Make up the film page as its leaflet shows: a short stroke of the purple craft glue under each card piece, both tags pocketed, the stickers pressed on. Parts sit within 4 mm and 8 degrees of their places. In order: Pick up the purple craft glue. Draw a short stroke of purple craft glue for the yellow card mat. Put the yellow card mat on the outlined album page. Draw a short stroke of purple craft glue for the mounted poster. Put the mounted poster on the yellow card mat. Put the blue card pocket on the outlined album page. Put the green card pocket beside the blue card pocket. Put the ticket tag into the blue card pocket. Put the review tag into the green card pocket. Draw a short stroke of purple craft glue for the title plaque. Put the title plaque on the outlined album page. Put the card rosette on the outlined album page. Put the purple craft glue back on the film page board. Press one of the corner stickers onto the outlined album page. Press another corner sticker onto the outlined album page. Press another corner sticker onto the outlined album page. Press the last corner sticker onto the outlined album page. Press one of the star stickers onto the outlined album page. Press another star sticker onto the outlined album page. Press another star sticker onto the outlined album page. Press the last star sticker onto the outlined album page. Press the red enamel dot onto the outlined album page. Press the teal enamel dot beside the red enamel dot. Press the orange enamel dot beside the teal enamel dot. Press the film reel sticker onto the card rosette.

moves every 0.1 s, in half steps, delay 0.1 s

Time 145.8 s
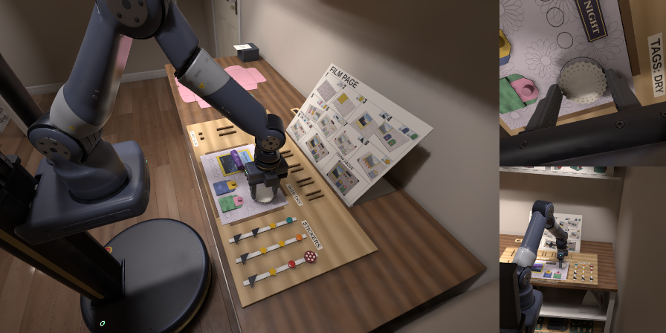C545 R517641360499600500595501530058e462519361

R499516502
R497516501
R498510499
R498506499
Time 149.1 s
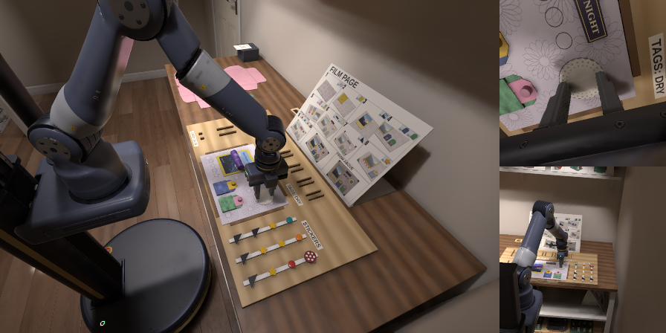C545 R517642360499600500595501530035e462519361

R491456514495500497500
R473458545482498492500
R451472576466496488500
R440482596458496485500
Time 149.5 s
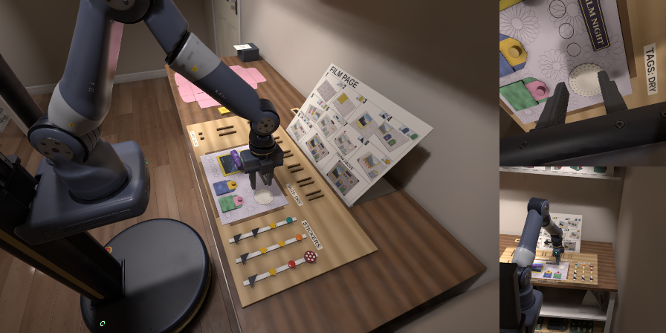C545 R512634369504599485595501531040e454513370

R441488598457496484500
R441490598457496484500
R444492591458498485500
R455494572468498487500
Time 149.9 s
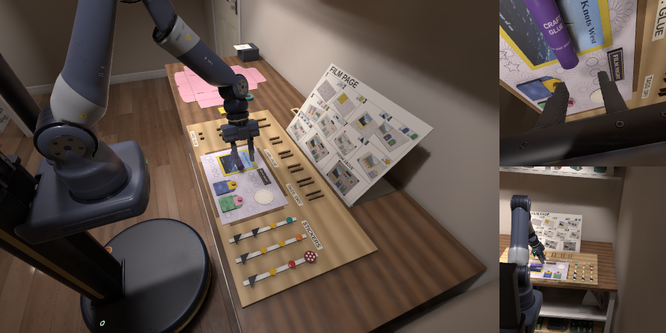C545 R500632391517587454594500534040e446513391

R469496547479500493500
R484498521488500497500
R495500506
hold
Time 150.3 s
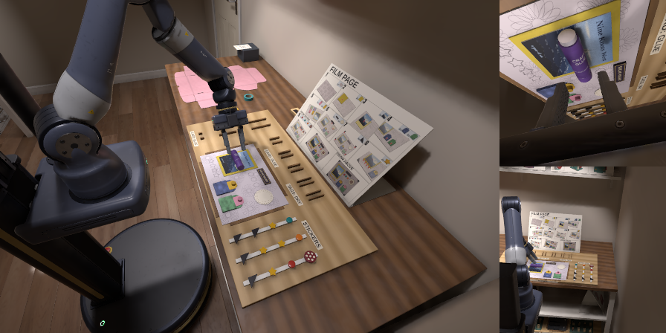C545 R496631398520581445594500535040e445515399

hold
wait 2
R499514497500502500500
R499530497
R500536500
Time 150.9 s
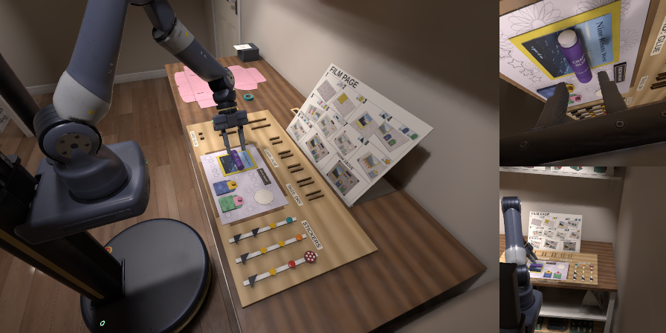C545 R496635398520581445594500534040e446517400

R500532500
R499526497
R499522497
hold
